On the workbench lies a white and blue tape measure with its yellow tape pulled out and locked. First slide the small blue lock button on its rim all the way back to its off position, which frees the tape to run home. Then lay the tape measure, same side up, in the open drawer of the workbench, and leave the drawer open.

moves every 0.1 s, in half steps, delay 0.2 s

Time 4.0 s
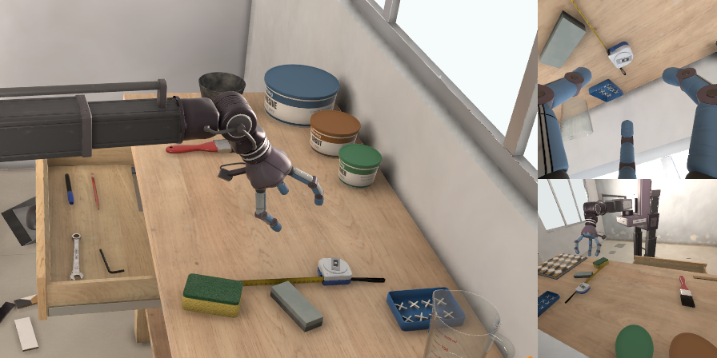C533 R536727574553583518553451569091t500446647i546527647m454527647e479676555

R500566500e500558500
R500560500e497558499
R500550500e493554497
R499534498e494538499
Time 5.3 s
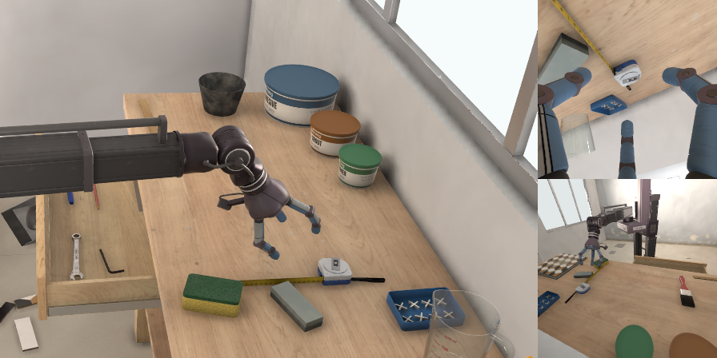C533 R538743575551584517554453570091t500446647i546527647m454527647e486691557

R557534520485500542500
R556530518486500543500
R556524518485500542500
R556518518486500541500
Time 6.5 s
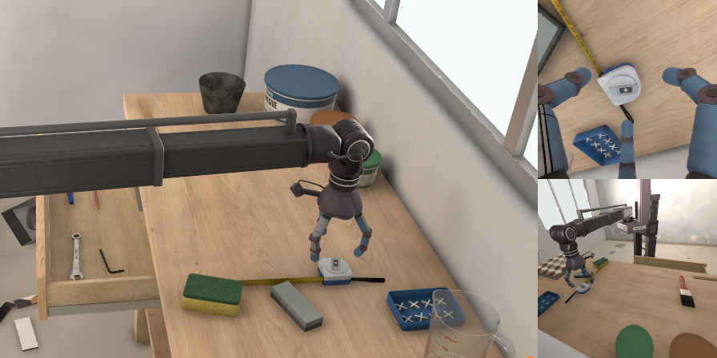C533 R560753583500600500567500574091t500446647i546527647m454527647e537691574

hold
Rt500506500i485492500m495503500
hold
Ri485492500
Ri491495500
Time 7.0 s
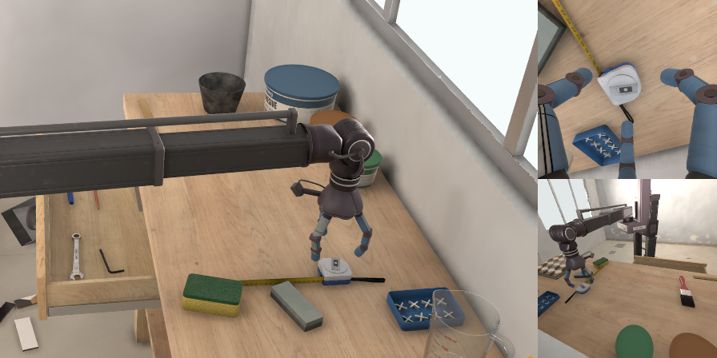C533 R560753583500600500567500574084t500450647i537521647m450528647e537691574

hold
hold
hold
hold
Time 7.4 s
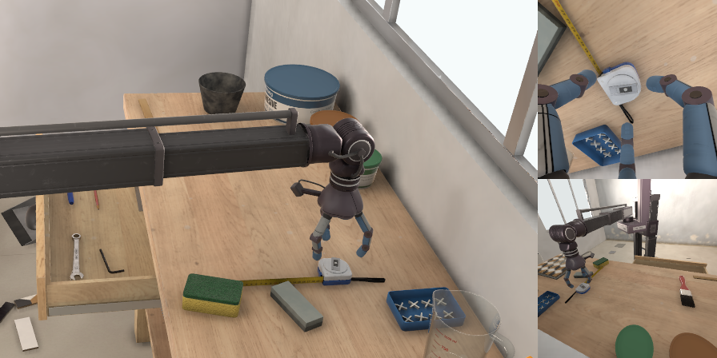C533 R560753583500600500567500574077t500451647i528517647m449529647e537691574

hold
R500504500
R500518500e500518500
R500536500e500536500
R500554500e500550500
R500564500e500558500
R500564500e500560500
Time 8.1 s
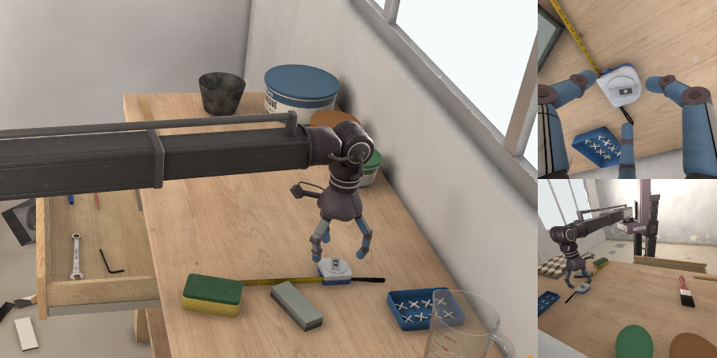C533 R560756583500600500567500574077t500451647i528516647m449529647e537696574

R500554500e500554500
hold
hold
hold
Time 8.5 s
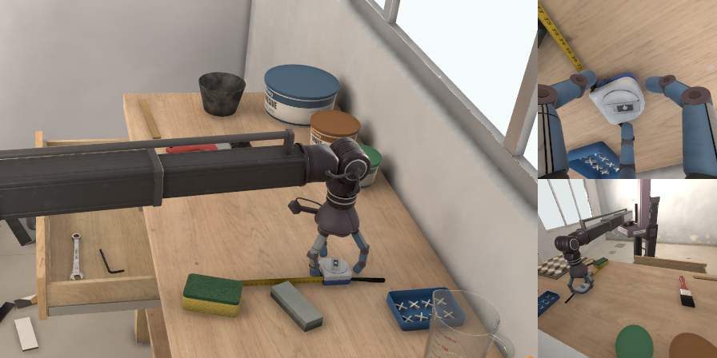C533 R560766583500600500567500574077t500451647i528516647m449529647e537705574

hold
Rt500505500i492495500m506497500
hold
hold
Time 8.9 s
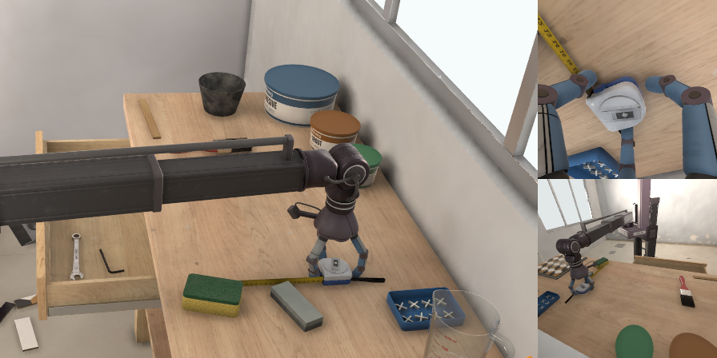C533 R560766583500600500567500574077t500452647i528516647m449529647e537705575

hold
hold
Ri498499499
Ri497498499
Ri496498498
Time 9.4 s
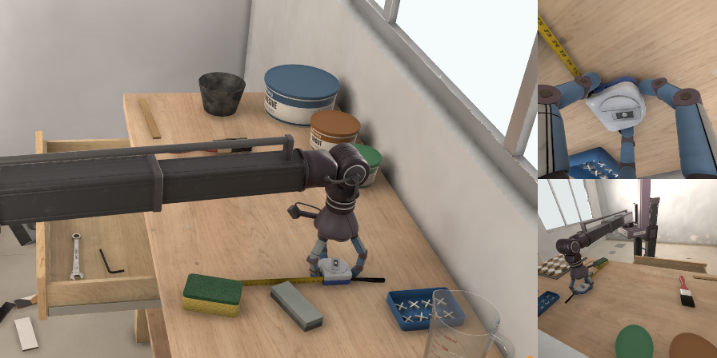C533 R560766583500600500567500574065t500456647i521512647m454527647e537705575

Ri496498498
hold
Ri500500499
Ri502501501
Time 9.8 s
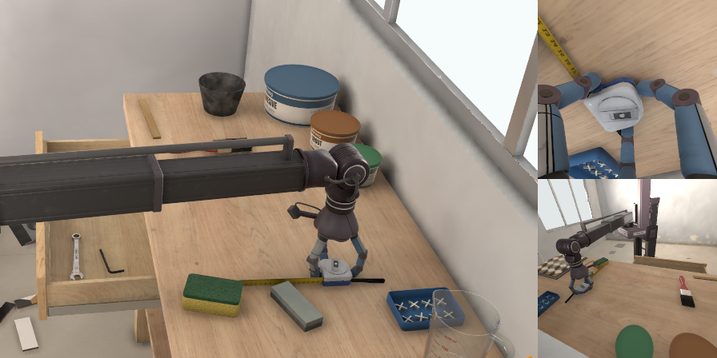C533 R560766583500600500567500574062t500456647i518510646m454527647e537705575

hold
hold
R500500500500512500500
R503500501500522500500
R504500502500528500500
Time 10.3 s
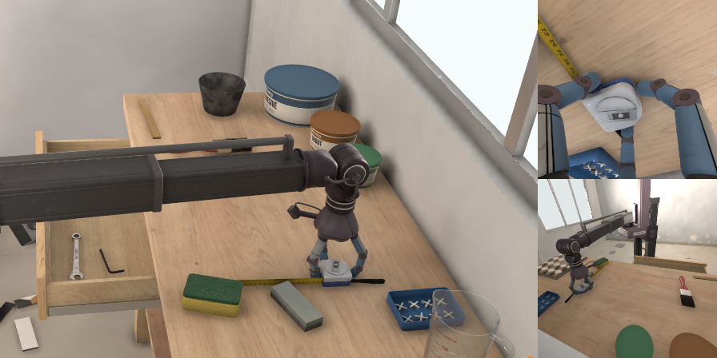C533 R560766583500600500568500574063t500456647i519511646m454526647e537705574

R504500502500528500500
R504500502500520500500
hold
hold
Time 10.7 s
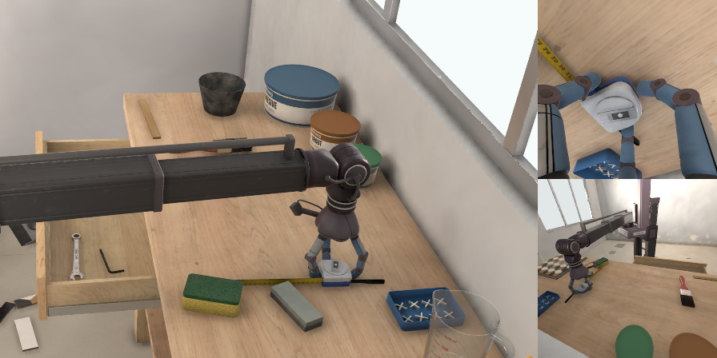C533 R561766583500600500578500562063t500456647i519511646m455527647e537705575

hold
Rt500508500i493496501m506496500
hold
Ri493496500m507496500
Rt500505499i495497499m509494499
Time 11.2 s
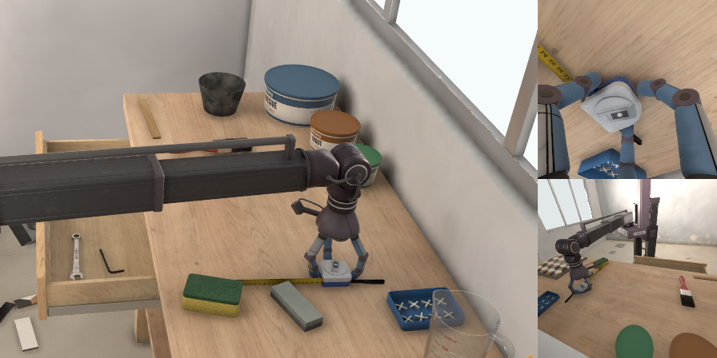C533 R561766583500600500579500561057t500460647i517510647m457525647e538705575

Rt500507499i493496497m512492498
Rt500509498i491494496m514491497
Rt500512497i488493494m515490497
Rt500514497i486492493m516489497
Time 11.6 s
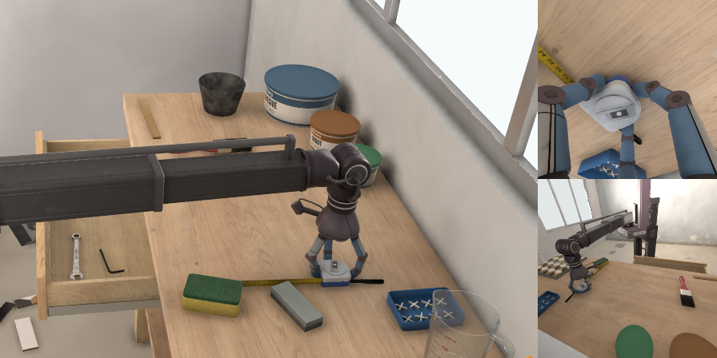C533 R561766583500600500579500561052t500462647i514508648m459524647e538705575

Rt500516496i485492492m516488497
hold
hold
R502500499500514500500
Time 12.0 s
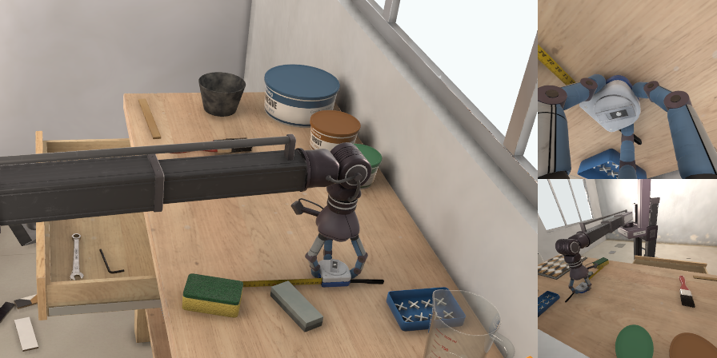C533 R561766583500600500579500561051t500463647i513508648m459524647e538705575

R504500499500528500500
R506500501500536500500
R506500501500536500500
R503500501500526500500
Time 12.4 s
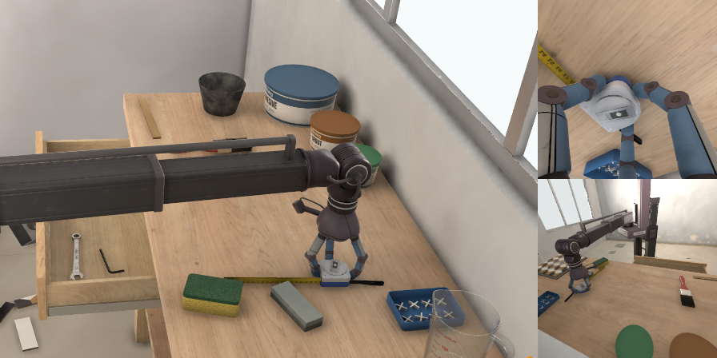C533 R562766583500600500586500552051t500463647i513508648m459524647e538705575

R503500501
hold
hold
hold
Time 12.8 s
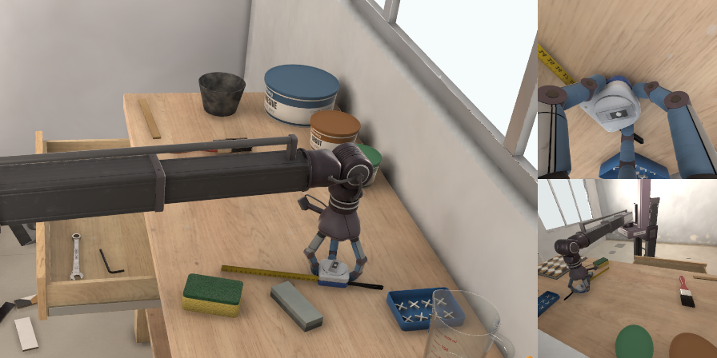C533 R562766583500600500591500542051t500463647i513508648m459524647e539705575

Rt500489500i510506500m490506500
Rt500478499i508504499m482510499
Rt500477499i508504499m482511498
Rt500486498i510505499m488507498
Rt500502500i508505500m501500500
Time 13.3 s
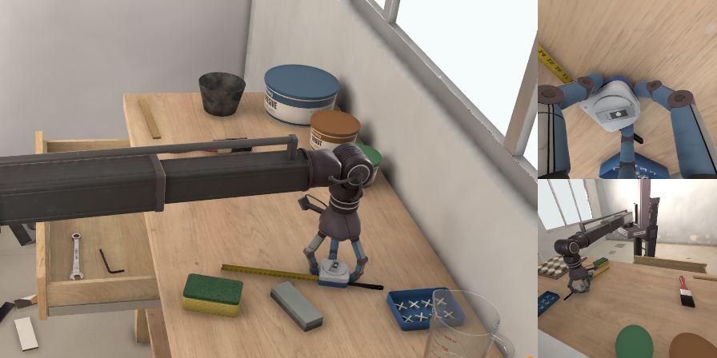C533 R562766583500600500591500542073t500449647i519511647m448530647e539705575

Rt500509501m506497501
Rt500509501m506496501
hold
Rt500503500m502499500
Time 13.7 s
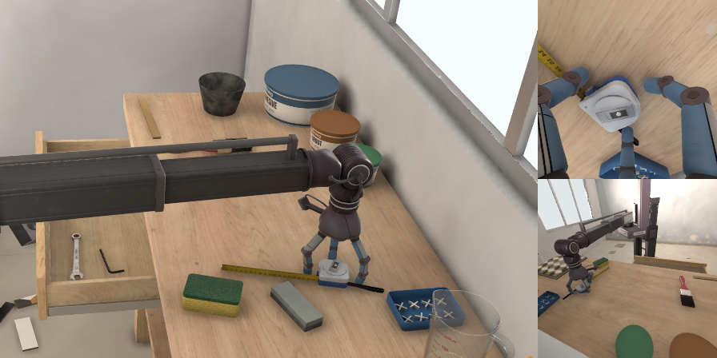C533 R562766583500600500591500542082t500447647i527516646m445532646e539705575

hold
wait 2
R495500496500492500500
R493500493500482500500
R489500491500476500500
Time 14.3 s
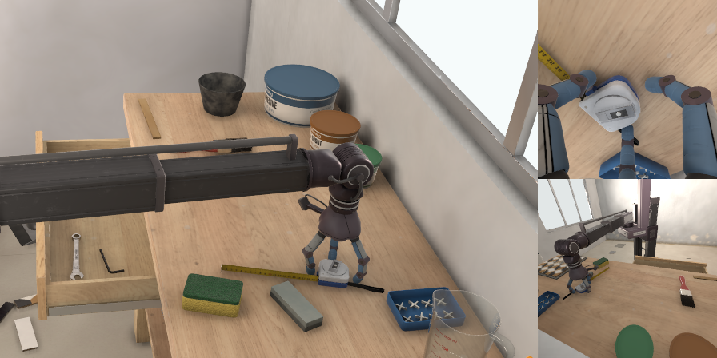C533 R562766583500600500591500542078t500451647i528516647m448530646e539705575

R490500490500478500500
R493500493500484500500
hold
hold
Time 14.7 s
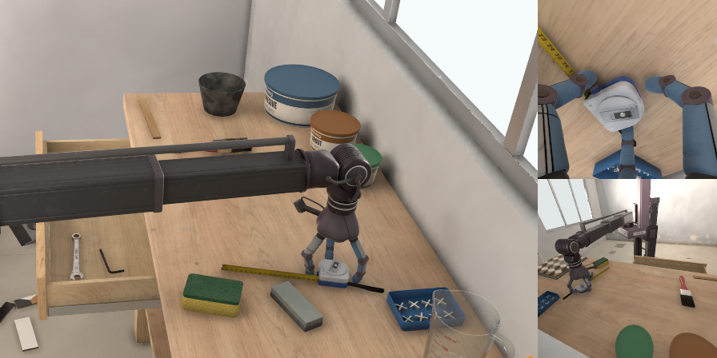C533 R561766582500600500585500552078t500451647i528516647m448530646e537705574

hold
Rt500511500i491495500m508495500
Rt500520499i490494500m513492500
Rt500514499i490494500
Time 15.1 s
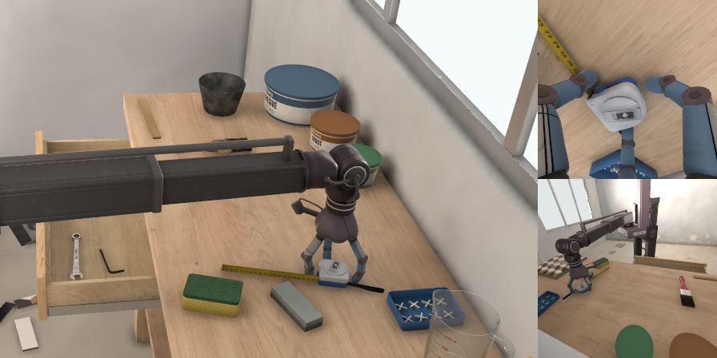C533 R561766582500600500584500554075t500453647i527516647m449530646e537705574

Rt500508499m509495500
Rt500509499i492494499m513490500
Rt500512498i489492497
Rt500515497i487491496
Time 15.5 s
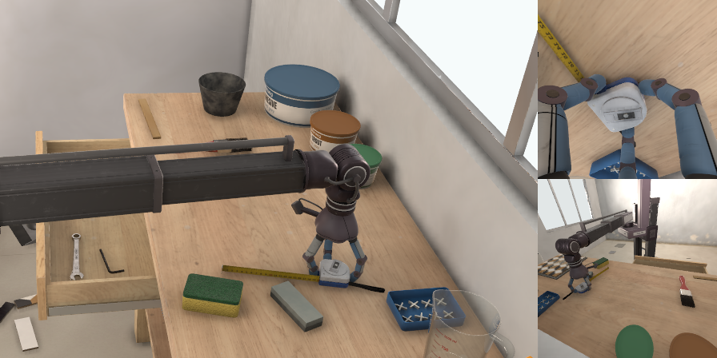C533 R561766582500600500584500554059t500463647i520512648m455527647e537705574

Rt500516496i485491494
Rt500517495i486493493
Rt500517494i488495494
hold
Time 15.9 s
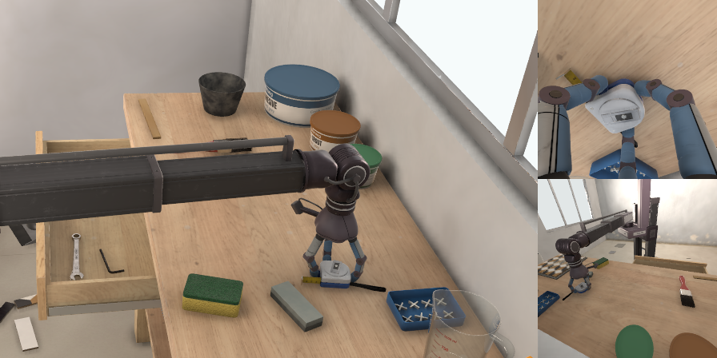C533 R560766582500600500584500554056t500466647i516509648m453528647e537705574

hold
hold
hold
R500496500
R500484500e503484501
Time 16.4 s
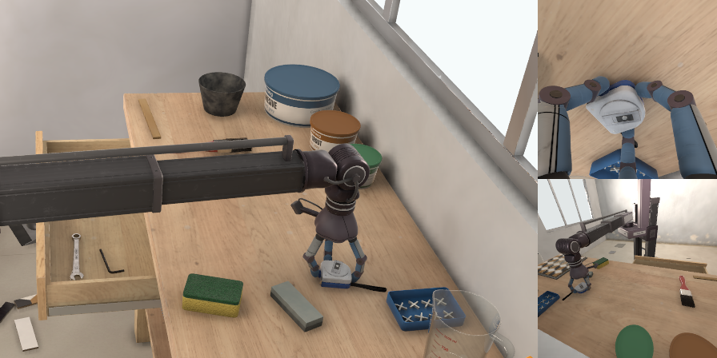C533 R560766582500600500584500554056t500467647i516510647m452529647e537705574

R500464500e503466501
R500446500e503450501
R500436500e501442502
R500440500e500442500
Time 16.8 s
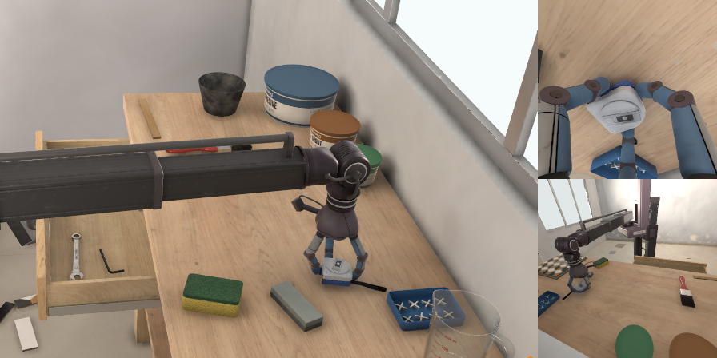C533 R561762582500600500584500554056t500468646i515511647m452529647e537701574

R500454500e500456500
hold
hold
hold
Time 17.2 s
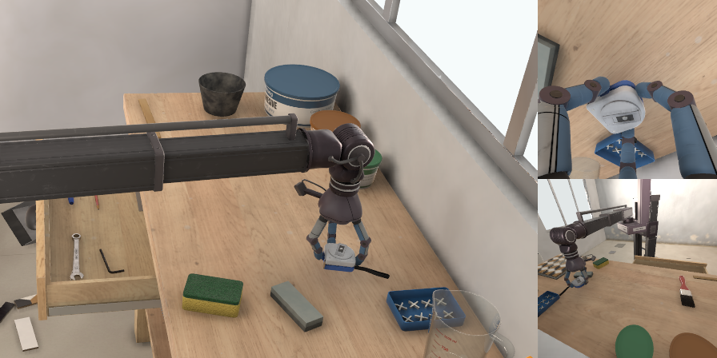C533 R561754582500600500584500554056t500468646i515511647m452529647e537692574

hold
hold
R479500512501504497500
R455500526503506493500
R422498546504510488500
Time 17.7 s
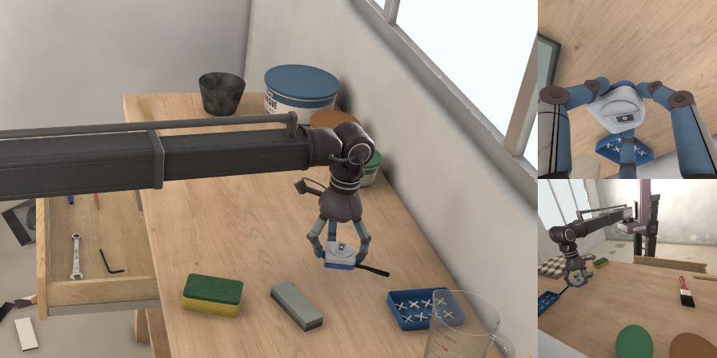C533 R560754582500600500584500554056t500468646i515511647m452529647e536692574

R398496560508512483500
R385496566511514478500
R380492569515514475500
R379490568518514473500
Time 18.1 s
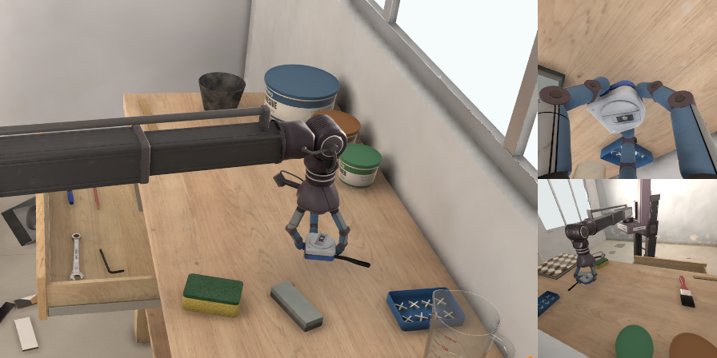C533 R546754591509600504587491549056t500468646i515511647m452529647e518692579

R379486570518514473500
R380482569521514474500
R380478569524514474500
R382476568525512476500
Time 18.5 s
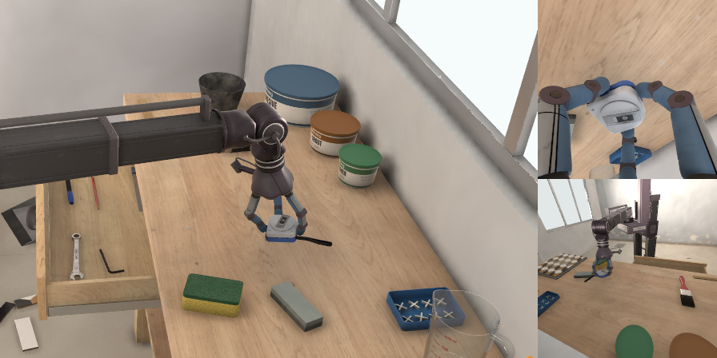C533 R527752602524596512588473539056t500468646i515511647m452529647e489693583

R381474566526512478500
R382474568528510481500
R382474568529510485500
R382476568528510488500
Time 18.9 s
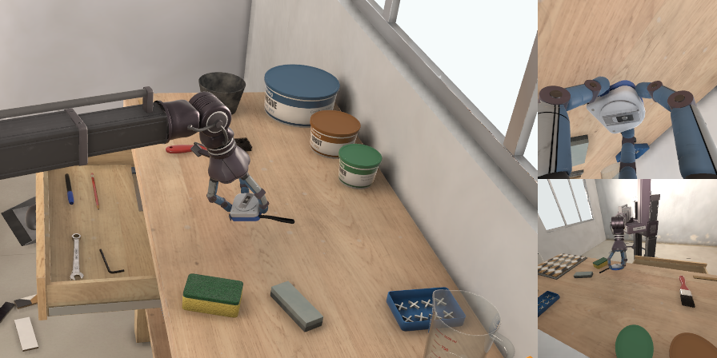C533 R508747614538590523586457528056t500468646i515511647m452529647e463692586

R383478567527510494500
R385484569523510499500
R386490570519508507500
R384496571515508512500
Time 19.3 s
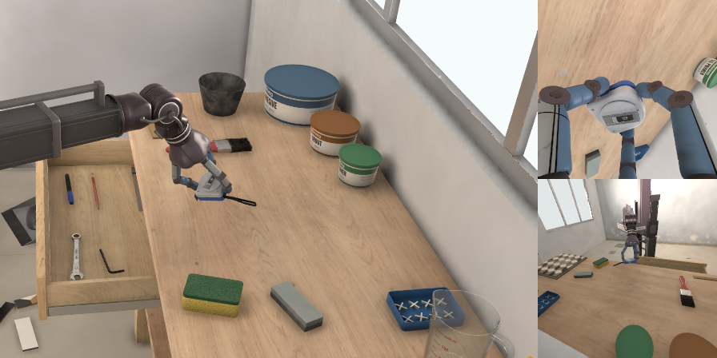C533 R489744625544583534585449516056t500468646i515511647m452529647e442693589

R382500573515508514500
R381502571515508514500
R384502571515508514500
R384502571513508515500
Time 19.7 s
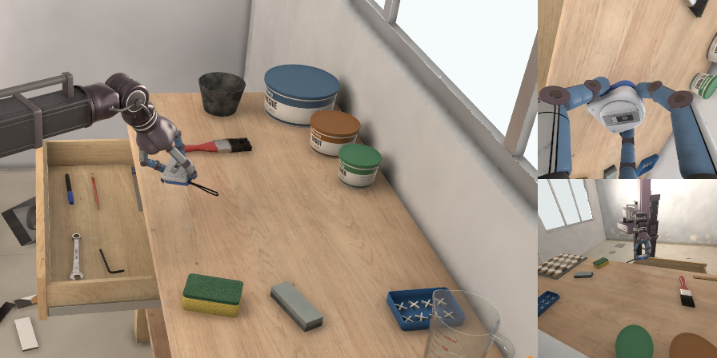C533 R469743637540583539588454507056t500468646i515511647m452529647e427692595

R384500571513508515500
R384500571514508517500
R384498571512508518500
R389500568511508517500
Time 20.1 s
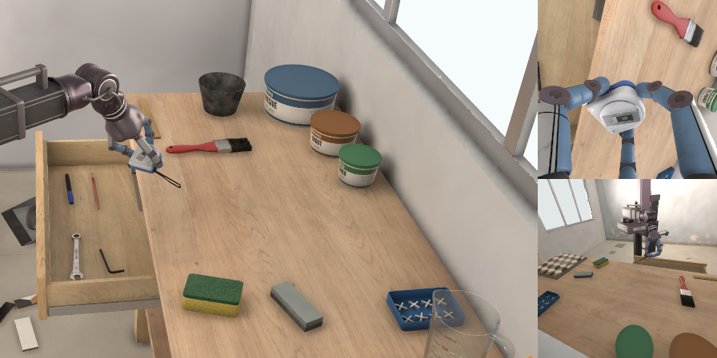C533 R450744649535583544592461500056t500468646i515511647m452529647e413693602

R397500562510508515500
R414500551509506513500
R433500540507504510500
R459500525504502507500
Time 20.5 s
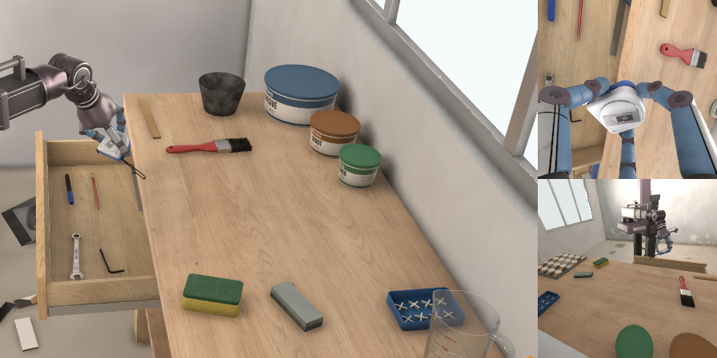C533 R432744660530583547595470493056t500468646i515511647m452529647e401693609

hold
hold
hold
hold
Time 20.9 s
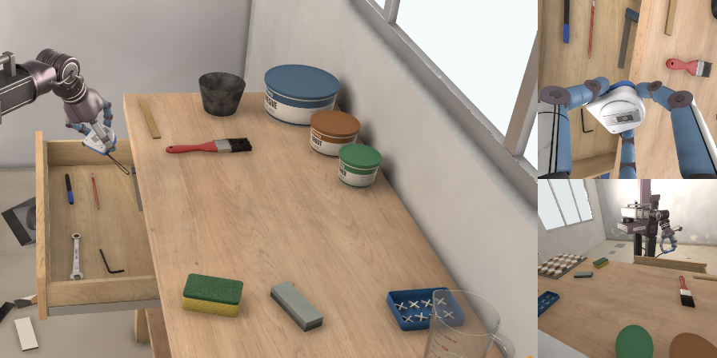C533 R427744663528583548596473492056t500468646i515511647m452529647e397693612

R500502500
R500512500e500514500
R500528500e500528500
R500546500e501544502
R500562500e503554505
R499572498e504558507
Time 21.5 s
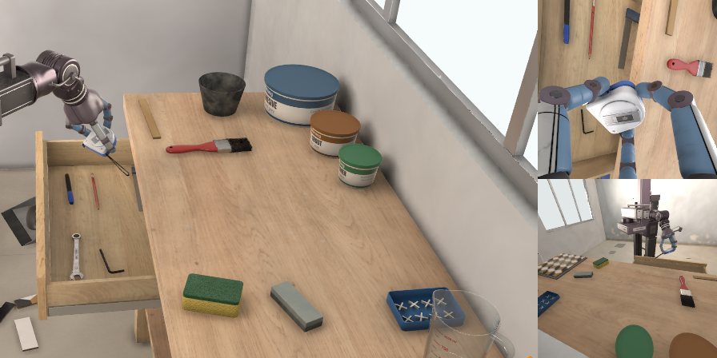C533 R427746663528583549596473492056t500468646i515511647m452529647e397696612

R499572498e504560507
R499570498e503560505
R500570500e502558503
R500568500e501558502
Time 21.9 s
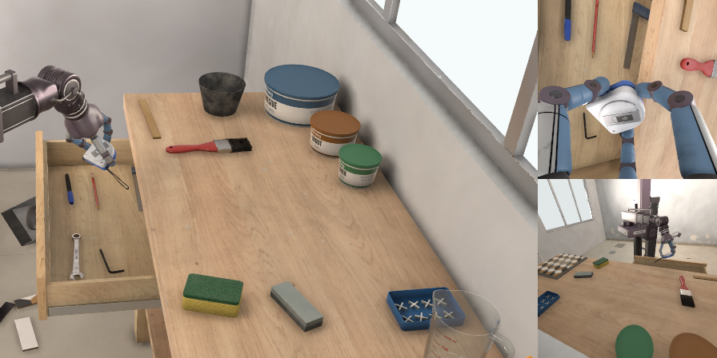C533 R427756663527584547596473492056t500468646i515511647m452529647e398706612

R500568500e501558502
R499566498e500558500
R499564498e500558500
R500556500e498558494
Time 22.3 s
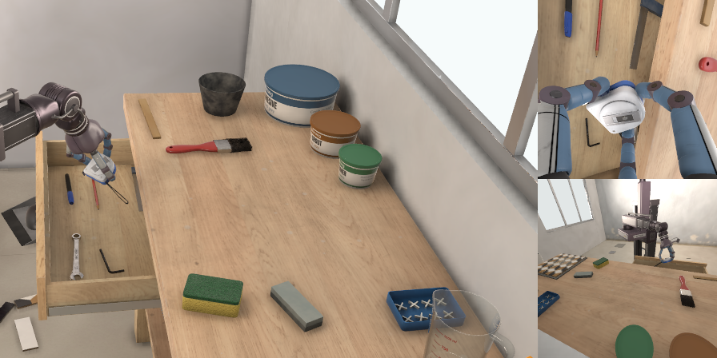C533 R427766663527584547596473492056t500468646i515511647m452529647e398716612

R500540500e499546496
R502522499502500499500
hold
hold
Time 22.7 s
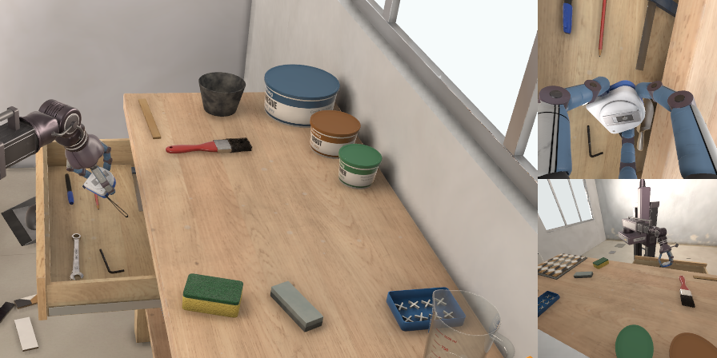C533 R427775663528583548596473492056t500468646i515511647m452529647e397724611

hold
hold
R500508500493500504500
R499516503486500507500
R501528504475500512500
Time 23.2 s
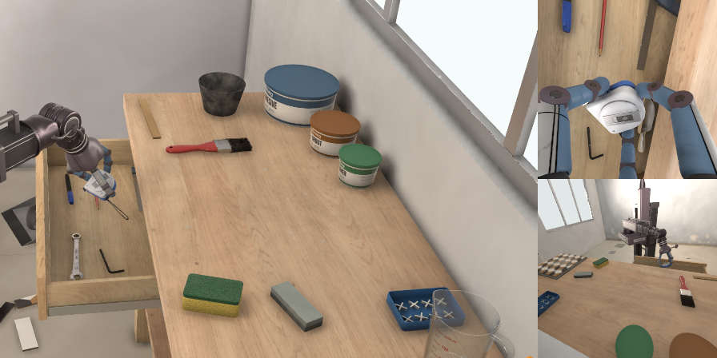C533 R427775663528583548596473492056t500468646i515511647m452529647e398724612

R502532506468500517500
R503534508465500519500
R504532507463500520500
R504528507462500519500
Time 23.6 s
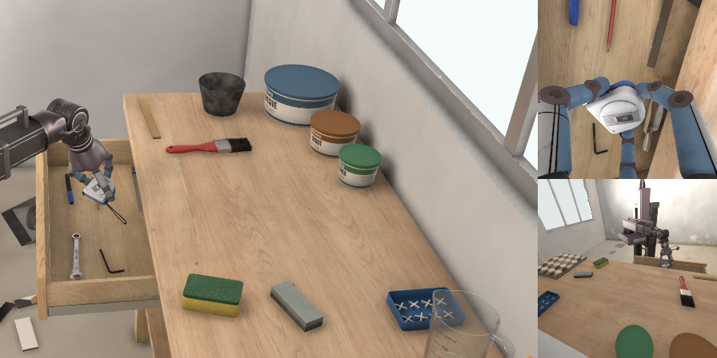C533 R427780663520592534598480495056t500468646i515511647m452529647e402724621

R503522505460500520500
R502516506462500519500
R502510506466502518500
R502506506471502515500
